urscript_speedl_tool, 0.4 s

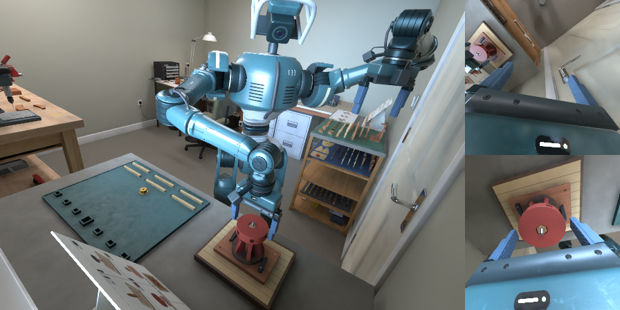R 101 434 437, 1 100 1, -82 0 57, 104. L 418 127 595, 0 100 0, 99 0 11, 110. Base. Camera 575, 5 46 89, 99 -10 0

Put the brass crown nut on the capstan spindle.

speedl(in_tool([0.001, 0.080, -0.135, -0.01, 0.00, -0.32]), a=5) # right
rq_move(13) # right
speedl(in_tool([0.000, 0.000, 0.000, 0.00, 0.00, 0.00]), a=5) # left
rq_move(0) # left
set_base([0.000, 0.000, 0.000])
